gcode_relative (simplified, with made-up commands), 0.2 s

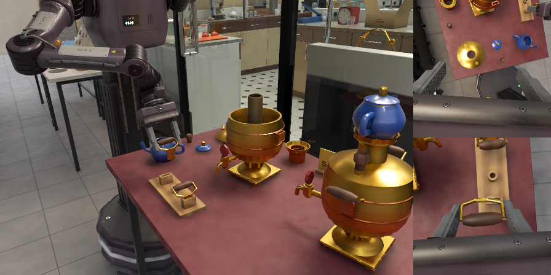R 505 -148 126, 49 -5 -87, -11 -99 0, 65. L 342 261 463, 33 -28 -90, -42 -90 12, 110. Base. Camera 1295 -607 540, -73 56 -40, 62 78 -4

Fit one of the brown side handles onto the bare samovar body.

T1 G91 G1 X0.1 Y35.6 Z31.2 A0.1 B0.3 C1.9 S54.8
T2 G91 G1 X0.1 Y0.4 Z-0.1
